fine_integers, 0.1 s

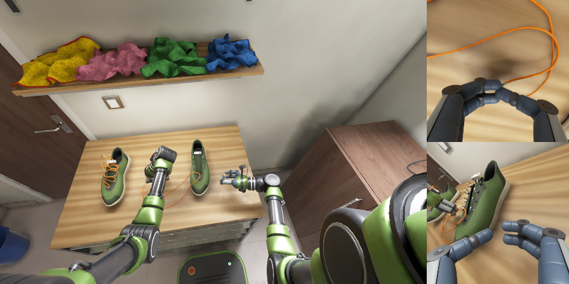R 498 -123 961, 63 59 -50, 42 -80 -42, 13, tips 0 -16 129, 12 14 131, -12 14 131. L 539 211 905, 1 4 -100, -15 99 4, 0, tips 0 5 128, 12 -4 131, -12 -3 130. Base. Camera 107 -11 1785, 59 -9 -80, -15 -99 0
49819,-12291,96064,-22878,-2809,-10775,1317,0,-1593,12947,1152,1421,13069,-1151,1446,13085,53899,21095,90541,-2385,31235,636,0,0,462,12828,1152,-382,13090,-1152,-331,13005,0,0,0

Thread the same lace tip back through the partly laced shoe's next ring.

49801,-12303,96074,-22874,-2813,-10776,1274,0,-1598,12941,1152,1431,13062,-1151,1456,13079,55654,15150,89491,3436,31260,193,9,0,301,12753,1151,-69,12875,-1151,-121,12870,-19,0,0
